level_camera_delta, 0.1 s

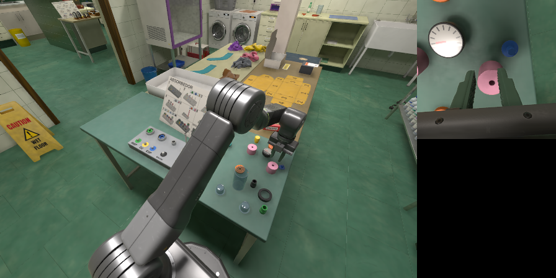R 321 621 497, -1 100 0, 75 0 -66, 29. Base. Head -52 45. Camera 696, 0 71 71, 100 0 0

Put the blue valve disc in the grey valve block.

R535514489500504500500
